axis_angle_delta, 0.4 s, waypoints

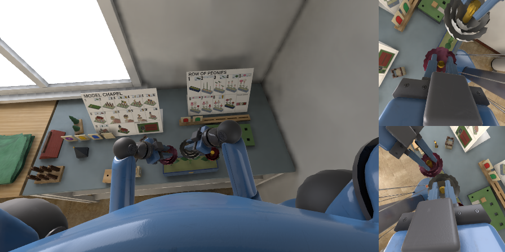R 356 -30 330, 19 54 -82, 94 -34 0, 18. L 355 70 269, 19 -54 -82, -94 -33 0, 26. Base. Camera 96 -6 959, 49 -4 -87, -9 -100 0

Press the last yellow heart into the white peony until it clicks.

right position: 0.0 0.0 0.0; gripper: 0.0
left position: 0.0 0.0 1.6
base: 0.0 0.0 0.0
